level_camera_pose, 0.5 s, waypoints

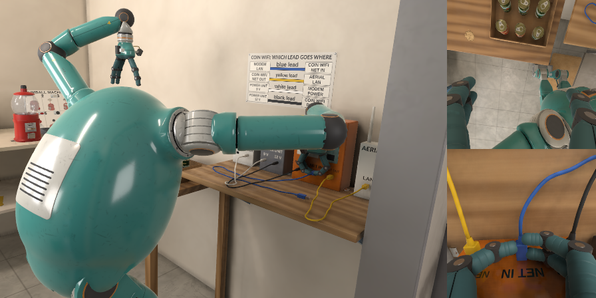R 345 344 1143, 8 99 11, -74 -1 68, 7, tips 0 -13 130, 12 8 130, -12 12 131. L -385 41 1312, 0 100 0, 79 0 -61, 126, tips 0 75 145, 12 -74 147, -12 -74 147. Base. Camera 1209, 1 22 97, 100 -4 0
R586586536508599511426499568007t500500500i500500500m500500500 L404510578500600500579500439126t500500500i500500500m500500500 B500500500

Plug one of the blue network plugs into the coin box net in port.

R586586535508599511427498568027t500490500i500513501m500509499 L404511579500600500579500439126 B501500500
